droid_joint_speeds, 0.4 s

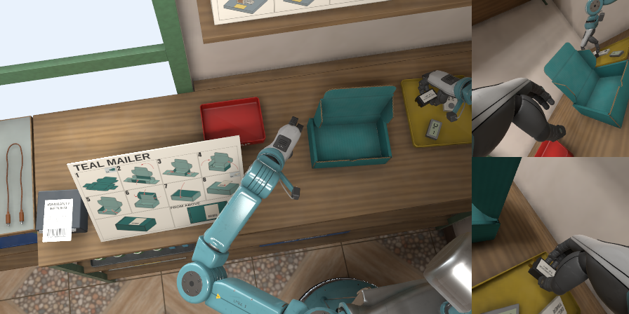R joints 71 36 -47 76 55 -69 8, 669 -250 879, 0 0 -100, 94 33 0, 27, tips 15 27 124, 21 69 125, 4 70 125. L joints 59 52 -33 117 63 -63 13, 563 194 989, 28 -20 -94, -76 55 -34, 47, tips 15 -16 124, 21 -78 125, 4 -78 125. Torso joints 229. Base. Camera 160 400 2196, 30 -5 -95, -17 -99 0

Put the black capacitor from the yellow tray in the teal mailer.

[0.03, 0.07, 0.03, 0.31, -0.13, -0.17, 0.33, 0.88, 0.000, 0.000, 0.000, 0.000, 0.000, 0.000, 0.000, 0.000, 0.000, 0.00, 0.00, 0.00, 0.00, 0.00, 0.00, 0.00, 0.51, 0.000, 0.000, 0.000, 0.000, 0.000, 0.000, 0.000, 0.000, 0.000, 0.000, 0.000, 0.000, 0.000]
